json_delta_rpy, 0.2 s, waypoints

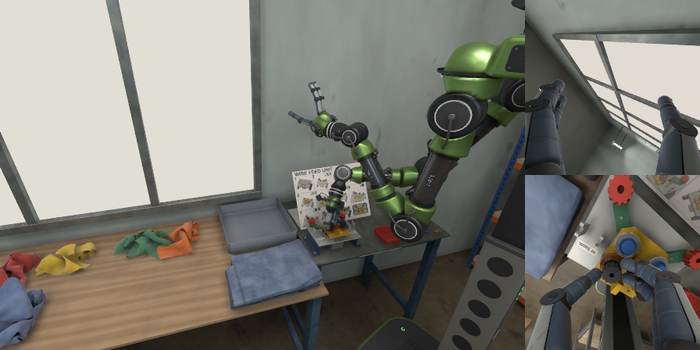R 455 207 136, 1 -1 -100, 35 -94 1, 26, tips 0 -24 145, 12 20 146, -12 20 147. L 561 327 688, 77 16 62, 60 13 -79, 126, tips 0 75 145, 12 -74 147, -12 -74 147. Base. Camera -218 1068 924, 72 -52 -45, -58 -81 -1

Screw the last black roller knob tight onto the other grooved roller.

{"right": {"position": {"x": -0.7, "y": 1.4, "z": 1.1}, "rotation": {"roll": 0.4, "pitch": 0.6, "yaw": 34.5}, "grip": 0.16, "thumb": {"thumb_x": 0.0, "thumb_y": 3.5, "thumb_z": 0.6}, "index": {"index_x": 0.0, "index_y": -3.5, "index_z": 0.0}, "middle": {"middle_x": 0.0, "middle_y": -4.0, "middle_z": 0.0}}, "left": {"position": {"x": -0.2, "y": 0.0, "z": 0.1}, "rotation": {"roll": 0.0, "pitch": -0.1, "yaw": 0.0}, "index": {"index_x": 0.0, "index_y": -0.1, "index_z": 0.0}, "middle": {"middle_x": 0.0, "middle_y": -0.1, "middle_z": 0.0}}, "base": {"forward": 0.0, "left": 0.1, "turn_left": 0.0}}
